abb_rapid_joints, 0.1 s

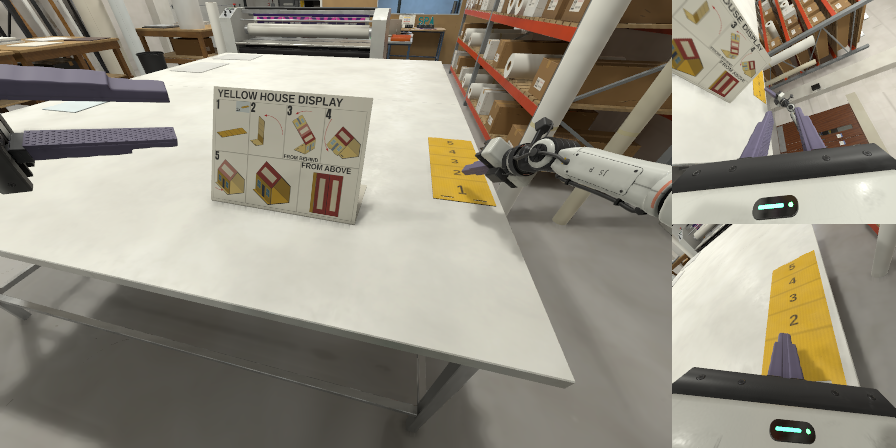R joints 89 37 -107 42 -68 24 30, 812 -387 993, 81 11 -58, -27 -80 -54, 0. L joints 48 96 -28 126 -30 33 31, 434 189 1271, 54 -83 -17, -14 -29 95, 41. Torso joints 386. Base. Head 0 41. Camera 154 0 1363, 75 0 -66, 0 -100 0
T_ROB_R: MoveAbsJ [89.0,37.3,-106.7,41.9,-68.4,23.5,30.4], vmax, fine, tool0;
T_ROB_R: g_MoveTo 0.0;
T_ROB_L: MoveAbsJ [48.1,95.7,-27.8,126.3,-30.4,32.6,31.0], vmax, fine, tool0;
T_ROB_L: g_MoveTo 40.6;
Set_torso [386.0];
Set_base [0.0,0.0,0.0];
Set_head [-0.1,41.4];

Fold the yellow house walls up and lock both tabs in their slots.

T_ROB_R: MoveAbsJ [84.9,33.0,-102.4,33.2,-65.2,24.1,24.7], vmax, fine, tool0;
T_ROB_R: g_MoveTo 0.4;
T_ROB_L: MoveAbsJ [48.3,95.2,-30.0,126.5,-27.1,30.5,28.8], vmax, fine, tool0;
Set_base [-0.1,0.0,0.0];
